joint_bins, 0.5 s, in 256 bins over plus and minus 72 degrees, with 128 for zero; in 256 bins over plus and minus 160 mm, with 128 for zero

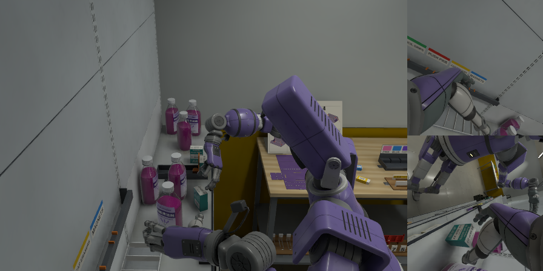R joints 106 67 -77 102 129 -74 -106, 460 -200 107, 44 30 -85, -59 80 -2, 80, tips 15 -1 124, 24 94 125, 6 94 125, -10 40 66. L joints 41 68 34 129 87 -76 90, 414 280 337, 44 -81 -39, -88 -48 -1, 96, tips 15 12 123, 21 -106 124, 4 -106 125, -13 -107 122. Torso joints 473. Base. Camera 212 830 873, 21 -85 -48, -97 -23 -1

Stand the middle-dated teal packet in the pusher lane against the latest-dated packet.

126 126 129 129 130 129 126 213 128 128 128 128 128 128 128 128 128 128 128 128 128 128 128 128 128 128 128 255 128 128 128 128 128 128 128 128 128 128 128 128 128 128 128 128
